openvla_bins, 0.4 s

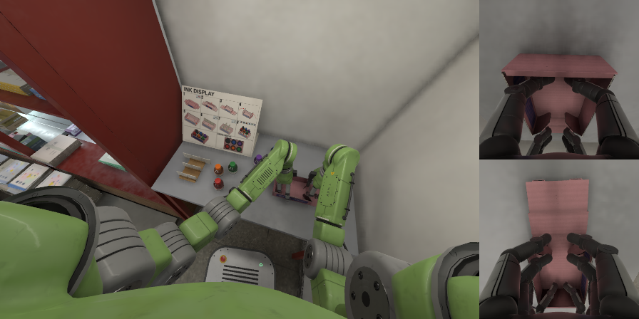R 327 136 719, 0 56 83, -28 80 -54, 22, tips 18 -18 147, 18 20 147, -18 20 147, -18 -19 146. L 216 125 761, 23 60 76, 27 -79 55, 13, tips 18 14 147, 18 -14 147, -18 -64 147, -18 63 147. Base. Camera 720, 0 -57 -82

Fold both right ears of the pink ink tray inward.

145 121 108 139 99 148 18 128 130 128 128 126 128 128 126 128 128 129 128 104 122 132 128 128 128 37 128 128 128 128 128 128 128 128 128 128 128 128 128 128 128
